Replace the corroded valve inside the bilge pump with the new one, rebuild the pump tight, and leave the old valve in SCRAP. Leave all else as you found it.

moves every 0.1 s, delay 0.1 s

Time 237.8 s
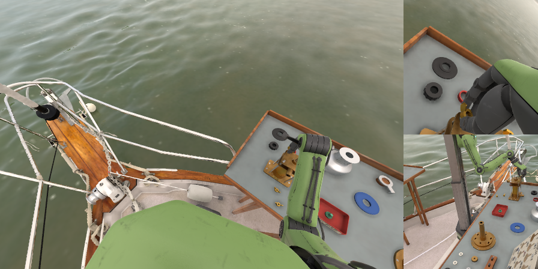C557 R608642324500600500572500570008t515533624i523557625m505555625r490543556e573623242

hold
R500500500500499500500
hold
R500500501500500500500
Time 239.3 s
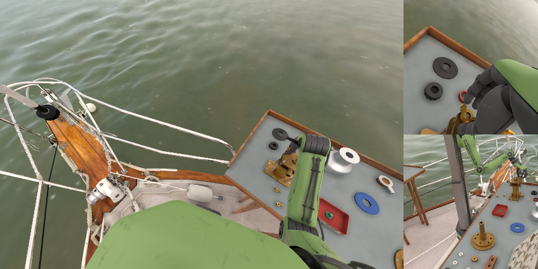C557 R608642324500600500571500570030t515523624i523569625m506569625r490542561e573623242

Ri500501500
R500499500
R500492500
R499484499500501500500
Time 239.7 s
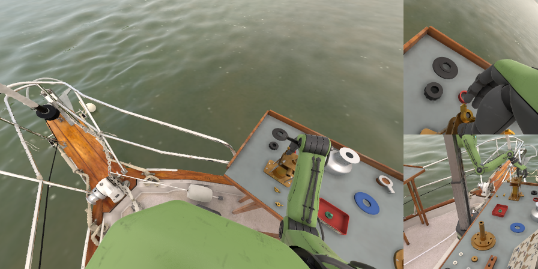C557 R608642324500600500571500570031t515523624i523570625m506570625r490541566e573623242

R499479496502502499500
R498477490503503498500
R495480478503503498500
R492483467502503497500
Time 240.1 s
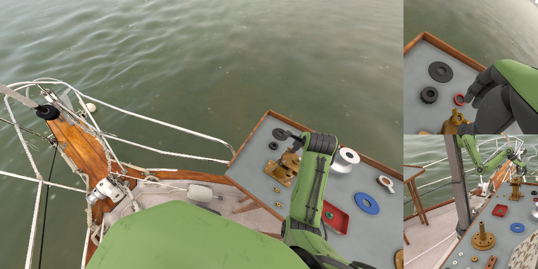C557 R608634322501600502573498568031t515523624i523570625m506570625r490541566e575622241

R491490458502504497500
R491498454501504497500
R493510455499504497500
R496520458498503498500
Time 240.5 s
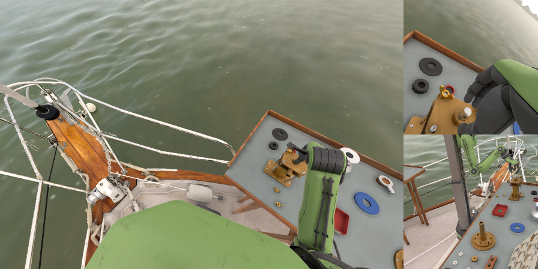C557 R605629306506600505577492564031t515523624i523570625m506570625r490541566e578623225

R499529461497503500500
R500535464497502501500
R498540470498500502500
R496544477499498503500
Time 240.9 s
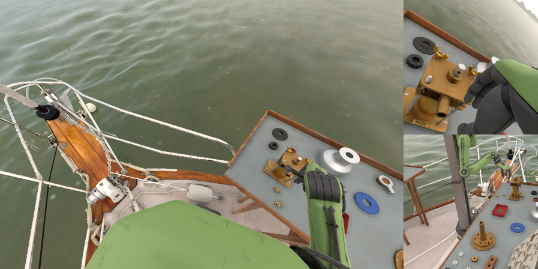C557 R604641289508600502579493561031t515523624i523570625m506570625r490541566e580620203

R496546488499496504500
R496547498499495504500
R496543507500495503500
R497536511500495502500
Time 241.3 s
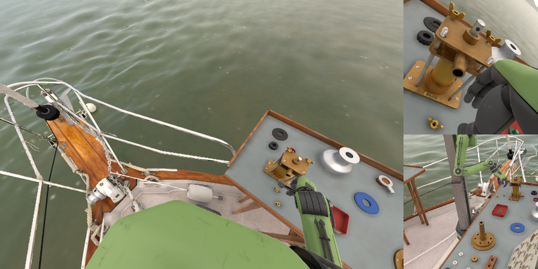C557 R602660283503600500576498565031t515523624i523570625m506570625r490541566e575619193

R498526511500496501500
R499518508500498501500
R500509504
hold
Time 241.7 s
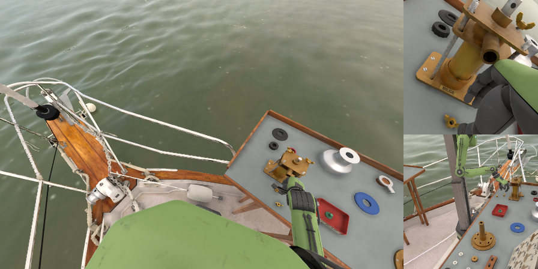C557 R601673286500600500572500569031t515523624i523570625m506570625r490541566e568623196

hold
hold
hold
R499508500500498500500
R499517501500497500500
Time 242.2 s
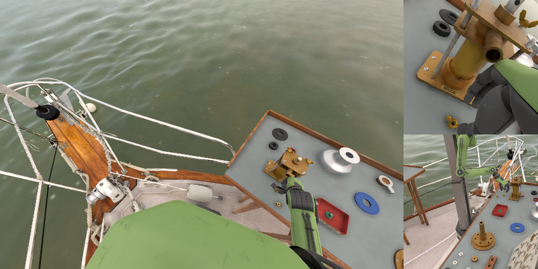C557 R601673287500600500572500569031t515523624i523570625m506570625r490541566e568623197

R499523501500496500500
R499523501500496500500
R499520500500497500500
R500514500
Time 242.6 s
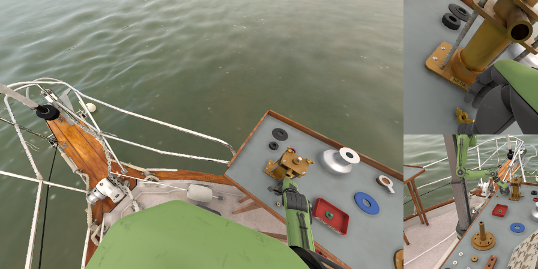C557 R601683287500600500568500573031t515523624i523570625m506570625r490541566e565624198

R500507500500499500500
R500502500
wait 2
Rt501500500
Rt501504500i500497500m500496500
Rt501505500i500496500
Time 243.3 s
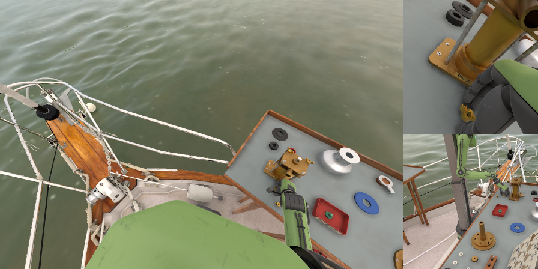C557 R601686287500600500567500574031t514523624i523570625m506570625r490541566e564625199

Rm500495500
Rt500505500i500496500m500495500
Rt500504500i500496500m500495500
Rt500505500i500496500m500495500
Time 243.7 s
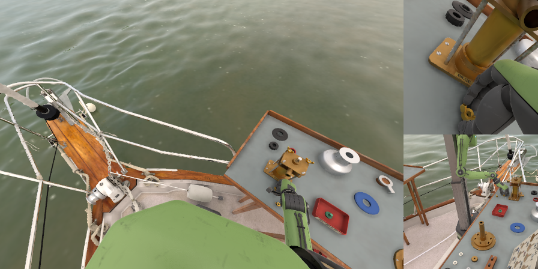C557 R601686287500600500567500574023t515527624i523566625m506564625r490541566e564625199

Rt500505500i500496500m500495500
Rt500505500i500496500m500495500
Rt500506500i500496500m500495500
Rt500502499i500496500m500499500
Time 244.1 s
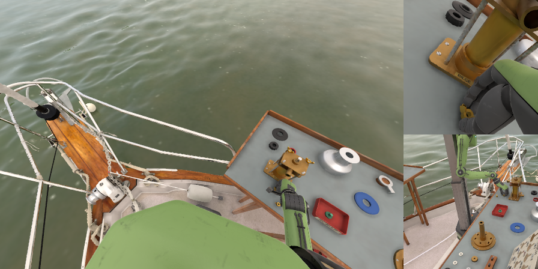C557 R601685287500600500567500574014t515531625i523561625m506559625r490541566e564625199

Ri500496500
Rt500501499i500495500
Rt500506499i500500499m500497499
Rt501511498i499499499m500495499r500500498
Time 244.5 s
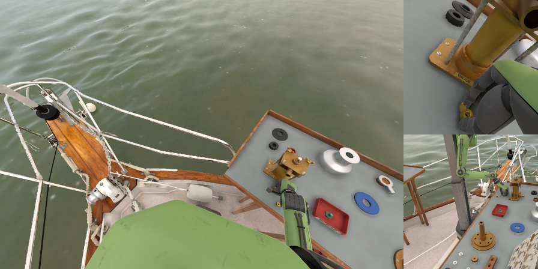C557 R601686287500600500567500574011t515531625i524557626m507558625r490541566e564625199

R501499500t502514497i499498499m499494498r500500497
R501493500500501500500i499496499
R501487500500502500500t501509497r500500497
R501483498501503500500t500506498m500496498r500500497
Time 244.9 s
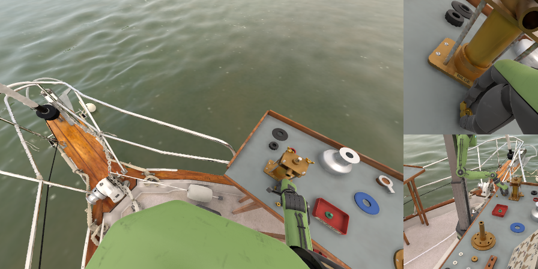C557 R601684287500600500568500573008t516535624i524559626m506557626r490541563e565625198

R501481495501505501500
R502476491501507501500r500500497
R502469488501508501500
R499461487500508500500
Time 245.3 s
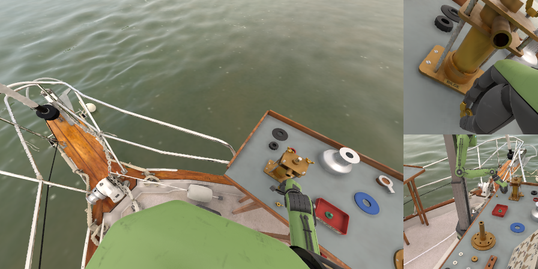C557 R602676285499600501573500568009t515534624i524558626m506556625r490541560e568622195

R496455489499507499500t500508498r500501499
R491452497498504498500t500509498i499495498m500496498r500501499
R488452506t500510497r500501498
R488455518i499494498m500495498r500501498
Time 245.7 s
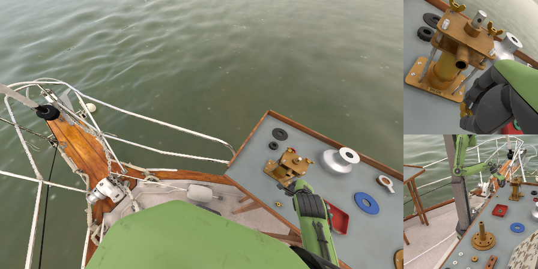C557 R600658281500600501579499561008t515533625i524558625m506556625r490541558e574618192

R490460528500498499500i499495498
R495466537500496500500r500501499
R499472542500495500500
R502478543500495501500
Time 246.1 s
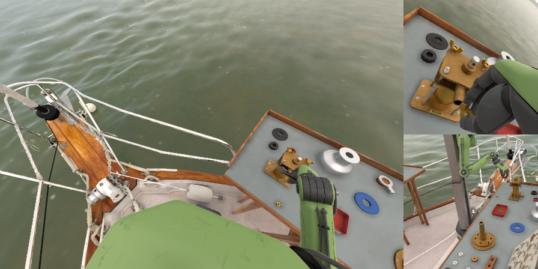C557 R596640292501600501578499563008t515534624i524558625m506556625r490542556e573624208

R503484539500494501500
R503492531500494500500
R502500523500495500500
R501508513500497500500
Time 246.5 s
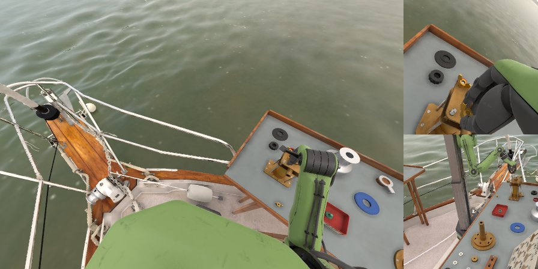C557 R597633308500600500572500569008t515534624i524558625m506556625r490543556e571626229

R501512505500498500500
R500509500
hold
hold
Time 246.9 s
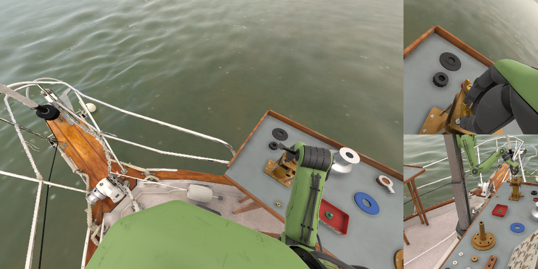C557 R598637311500600500570500572008t515534624i524558625m506556625r490543556e570626231

hold
R500505500
R499510500500499500500
R499510500
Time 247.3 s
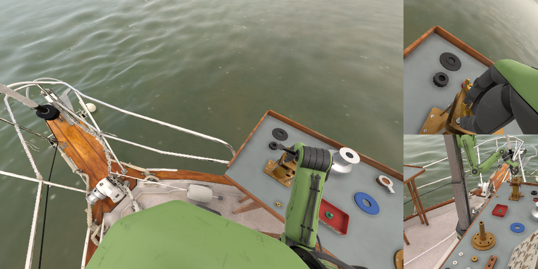C557 R598637311500600500570500572008t515534624i524558625m506556625r490543556e570626230

R500507500
R500506500
R500506500500499500500t500508498
R499505500t500509497m500495497
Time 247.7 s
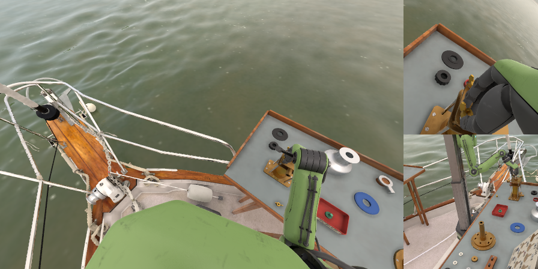C557 R598641311500600500569500573008t515534624i523558625m506556625r490543556e569627229

Rt500508498i499496499
Rt501510498
Ri499495499
Rt501508498i500496499m500496498
Rt500502499i500499499m500498499
R499500501t500499500i500501500m500501500
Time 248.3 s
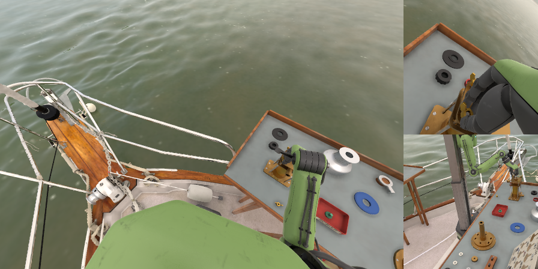C557 R598642311500600500568500573009t514533625i524558625m507557625r490543556e568627228

Rt500497500i500502500m500502500
Rt500497500i500503500m500503500
Rt500496500i500505500m500504500
Rt500492500i500509500m500512500r500498504
Rt501494500m500513500r500497506
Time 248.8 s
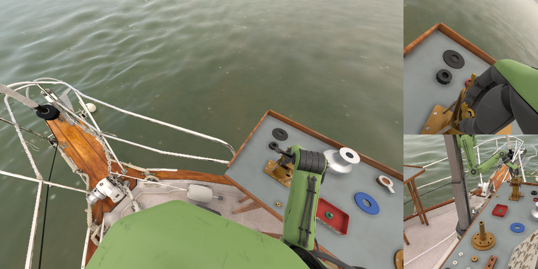C557 R598642311500600500568500573016t514530625i524561625m507560625r490543556e568627228

Ri500506500m500508500r500498508
R500500500m500502500
Rm500499500r500500504
Rm500499500
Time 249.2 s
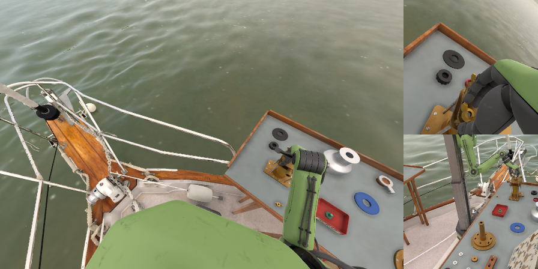C557 R597642311500600500568500573031t515524625i524569625m507571625r490540564e568627228

hold
Rr500500501
R500499500
R500492500500501500500
R500485499
R499481497501501499500
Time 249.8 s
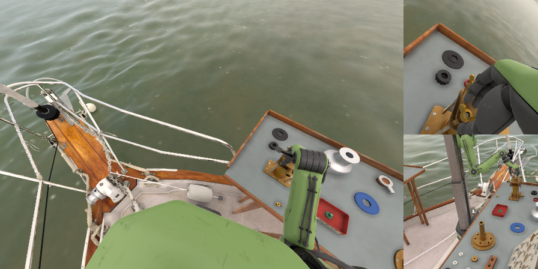C557 R598640311500600500569500572031t515524625i524570625m507570625r490540566e569627229

R497482493503501498500
R493487483503501498500
R490494473502500498500
R489505465501500498500
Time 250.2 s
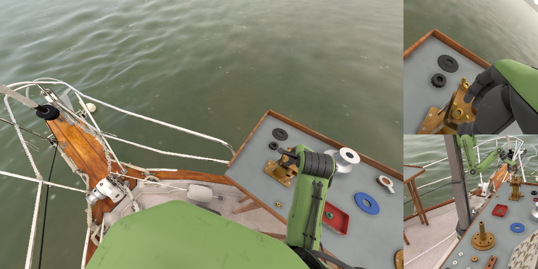C557 R596634306503600504570496572031t515524625i524570625m507570625r490540566e570626226

R489515461
R492525461
R496533464498500500500
R501539468497500501500
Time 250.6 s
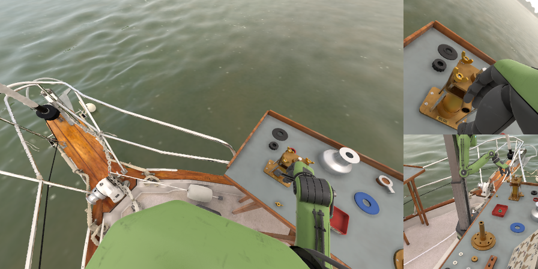C557 R592641290504600504570494572031t515524625i524570625m507570625r490540566e570625206

R505542473
R507543475498500502500
R509542477
R509538480499500502500
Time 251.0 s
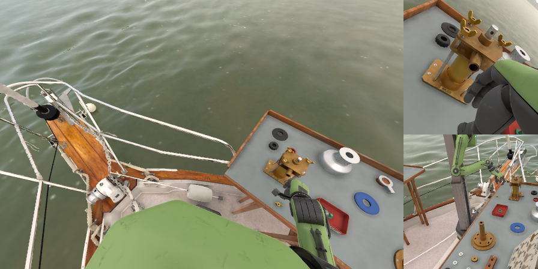C557 R594659278502600500570498572031t515524625i524570625m507570625r490540566e571618187

R508533483
R506524487500500501500
R505516491
R503508496
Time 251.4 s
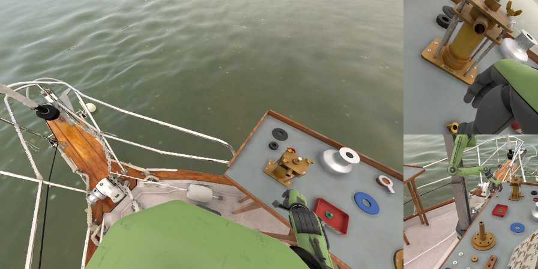C557 R597672271500600500570500572031t515524625i524570625m507570625r490540566e572614180

R501503499
hold
hold
R499508500500499500500
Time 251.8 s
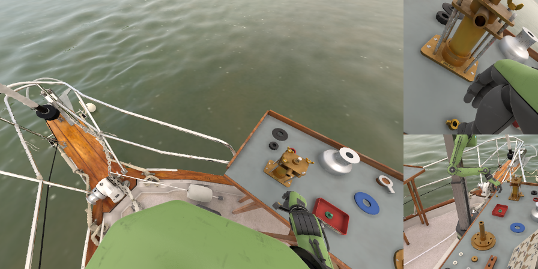C557 R598673271500600500570500572031t515524625i524570625m507570625r490540566e572613180

R500517499500498500500
R500522499500497500500
R500522500500497500500
R500519501500497500500
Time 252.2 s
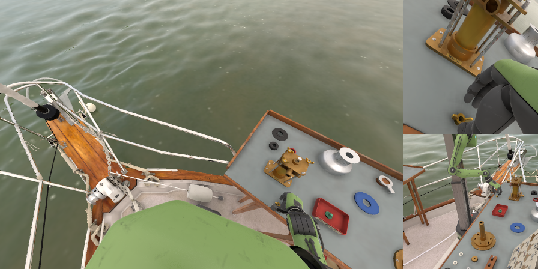C557 R598681270500600500567500574031t515524625i524570625m507570625r490540566e569615180

R500514500
R500507500
R500502500
hold
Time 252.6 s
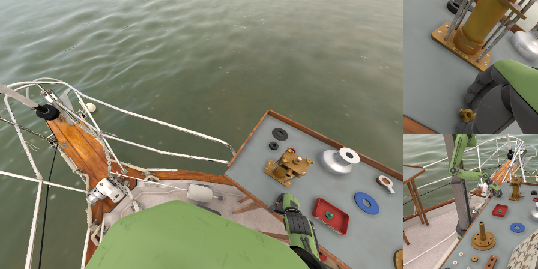C557 R598686271500600500566500575031t515524625i524570625m507570625r490540566e567617182

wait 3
R501500499
Rt500499499
R501500500
hold
hold
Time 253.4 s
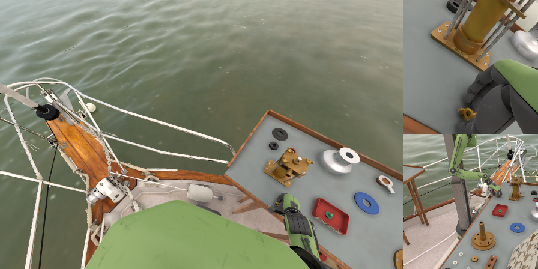C557 R598686270500600500566500575031t515524624i524570625m507570625r490540566e567617182

Rt500503500i500497500m500496500
Rt500503501i500496500m500495500
Ri500496500m500495500
Rt500503500i500496500m500495500
Rt500505500i500496500m500495500
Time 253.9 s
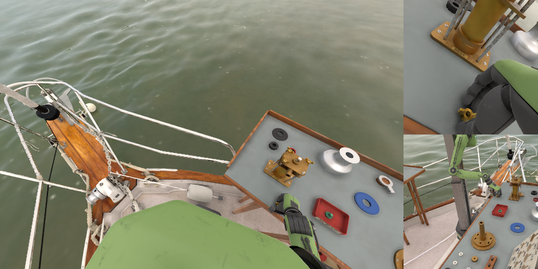C557 R598686270500600500566500575025t515526624i524566625m507566625r490540566e567617182

Rt500505500i500496500m500495500
Rt500504500i500496500m500495500
Rt500505500i500496500m500495500
Rt500505500i500495500m500495500
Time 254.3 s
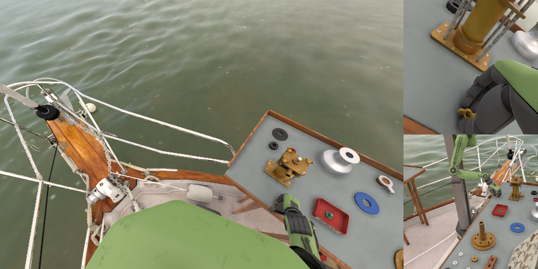C557 R598686270500600500566500575015t515530625i524562625m507560625r490540566e567617182

Rt500503500i500495500m500497500
Rt500500499i500495500m500500499
hold
Rt500507498i499499499m499496498
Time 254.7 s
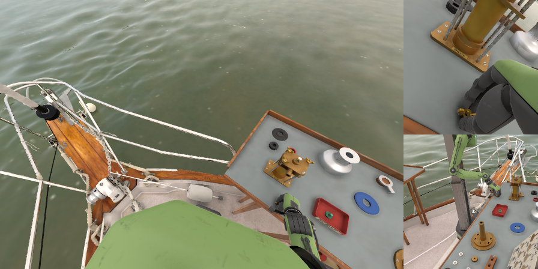C557 R598685270500600500566500575011t515532625i524557626m507558626r490540566e567617182

Rt501513497i499498498m499494498r500500497
R500499500t501511498i499499499m500495499
R500492500500501500500i500497499r500500497
R500483501500502500500t500508498m500494498r500500497
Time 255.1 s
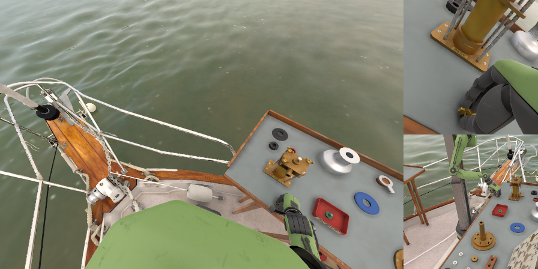C557 R598685270500600500566500575009t515534624i524557625m506558625r490540564e567617182

R502471506500506500500r500500497
R504462511499509500500i499496499
R507456517499511500500r500500497
R509452522500513499500t500509498
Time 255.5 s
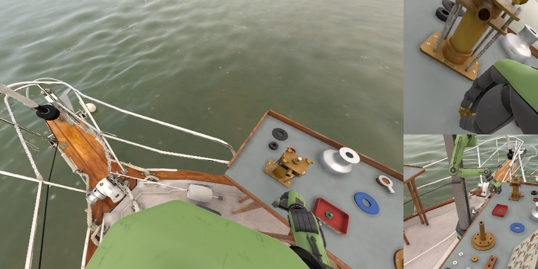C557 R599674273500600499571501570009t516534624i524557625m507557626r490540561e571615182

R510450525500513499500t500510497i499496498m499493497r500501497
R511450525500513499500t500511497i499495498
R513450524500513499500
R515452524501512499500i499496499r500501499
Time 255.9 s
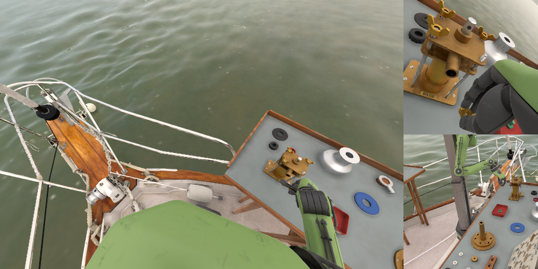C557 R603653282501600500583499555008t515533625i524556625m506557626r490541557e577619195

R518459525501510499500
R520467524500509499500
R519481520500507500500r500501499
R515494515500505501500
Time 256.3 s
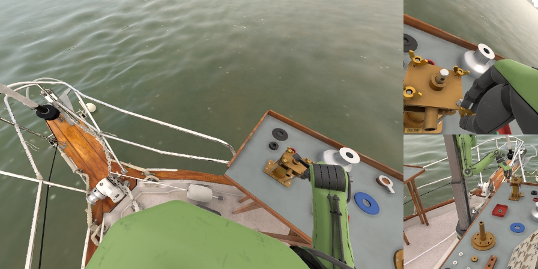C557 R610636293502600501591498541008t515534625i524557625m506557626r490542556e584620215

R509505508499503501500
R504511503499501501500
R501509500
hold
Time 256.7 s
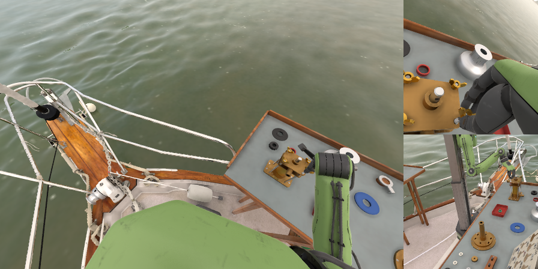C557 R615636297500600500593500537008t515534625i524557625m506557626r490543556e584620221

R500500500
hold
Rm500493496
hold
R499500500500500500500
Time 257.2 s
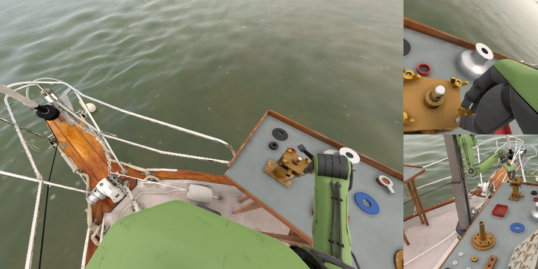C557 R615637297500600500593500537008t515534625i524557625m506557626r490543556e584620221

hold
hold
hold
R499504500500499500500
R499509500500498500500
